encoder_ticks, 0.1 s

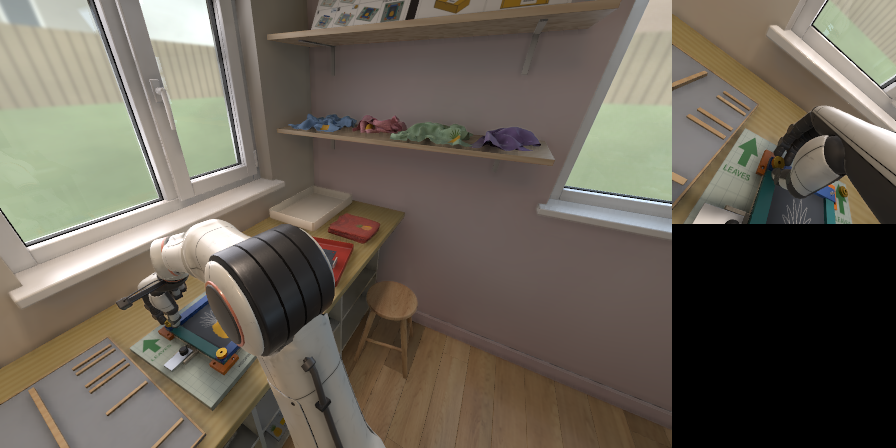R joints -4 15 102 6 32 -29, 695 94 864, -1 0 -100, 97 26 -1, 15, tips 20 47 176, 33 85 178, 9 80 176, -14 59 80, -31 59 73. Torso joints 359. Base. Camera 8 95 1452, 64 -59 -49, -68 -73 0
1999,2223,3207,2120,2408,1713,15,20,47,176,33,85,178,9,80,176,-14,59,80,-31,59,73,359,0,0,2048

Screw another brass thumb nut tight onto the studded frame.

1967,2213,3221,1934,2385,2001,0,23,63,171,32,76,175,8,76,174,-14,60,80,-30,59,73,359,0,0,2048
